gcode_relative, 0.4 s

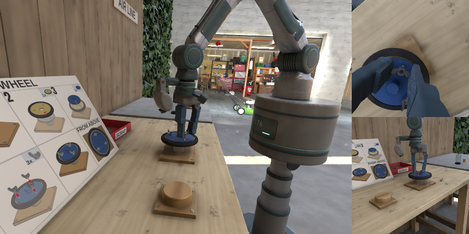R 596 100 915, 0 -1 -100, 96 27 0, 28. Base. Camera 816 672 1122, -31 -92 -24, -95 31 5

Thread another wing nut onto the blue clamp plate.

G91 G1 X1.1 Y-0.5 Z-5.1 A0.0 B0.0 C0.0 S18.3
